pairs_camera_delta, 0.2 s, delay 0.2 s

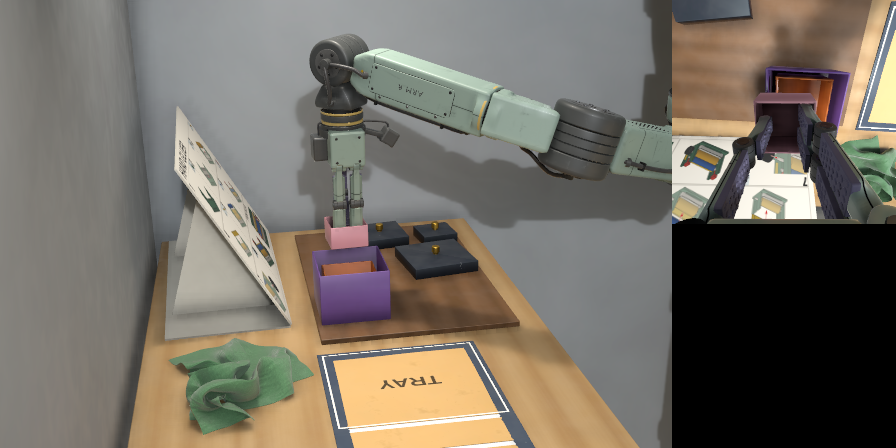R 15 -8 1400, 4 94 34, 18 33 -93, 29. Base. Camera 620, -4 -94 -34

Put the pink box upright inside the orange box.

position x=+4 y=+14 z=-23 rotation rx=+0.2 ry=+2.6 rz=+1.0 grip=+1 | base forward=+0 left=+0 turn_left=+0.0
